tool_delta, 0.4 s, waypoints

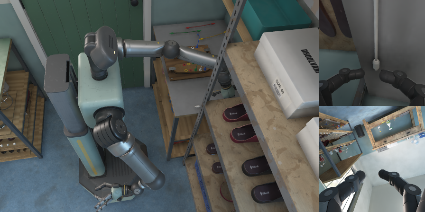R -296 1523 368, -99 7 -8, 5 -30 -95, 22, tips 0 -21 145, 23 103 129, 0 19 147, -23 103 129. L 495 1283 865, 40 91 -13, -3 16 99, 22, tips 0 21 129, 23 -102 129, 0 -19 131, -23 -103 129. Base. Camera 2089, 4 84 54, 100 -4 0

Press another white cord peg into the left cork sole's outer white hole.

R500500500500500500500t500500500i500500500m500500500r500500500 L500502500500500500501t500500500i500500500m500500500r500500501 B500500500
